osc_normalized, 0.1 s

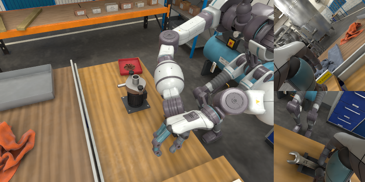R 656 258 717, 20 -16 -97, -98 7 -21, 4, tips 25 38 134, 28 68 136, 9 56 78. L 865 481 986, 43 15 -89, -90 12 -42, 43, tips 21 -26 153, 30 -90 155, 6 -90 154. Base. Camera 1071 723 1528, -27 -68 -68, -93 36 2

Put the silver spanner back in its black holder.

[0.000, 0.000, 0.000, 0.000, 0.000, 0.000, 0.79, 0.000, -0.015, -0.001, -0.006, 0.034, 0.000, 0.000, -0.003, 0.021, 0.000, 0.000, 0.000, 0.000, 0.000, 0.000, 0.28, 0.000, 0.000, 0.000, 0.000, 0.000, 0.000, 0.000, 0.000, 0.000, 0.000, 0.000, 0.000]
